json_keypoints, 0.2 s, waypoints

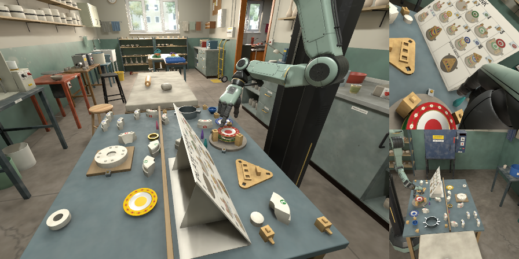R 225 -66 126, 3 -3 -100, 85 53 1, 83, tips 19 -13 148, 20 125 148, 8 53 96, -13 48 79. Base. Camera 622 632 501, -26 -84 -48, -95 30 -1
{"arm": {"points": [221.7, -62.1, 245.5, 181.5, -93.0, 125.1, 268.6, -38.1, 126.0], "thumb": [19.3, -12.8, 147.5], "index": [20.3, 125.2, 148.4], "middle": [7.8, 53.2, 95.6], "ring": [-13.3, 48.5, 79.4]}, "base": [0.0, 0.0, 0.000]}

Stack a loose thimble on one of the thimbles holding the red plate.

{"arm": {"points": [221.8, -62.1, 245.4, 182.3, -92.5, 125.1, 267.9, -38.5, 125.9], "thumb": [19.5, -12.5, 147.7], "index": [19.9, 125.0, 148.3], "middle": [7.8, 52.2, 89.6], "ring": [-13.3, 48.8, 78.7]}, "base": [-0.2, 0.0, 0.000]}
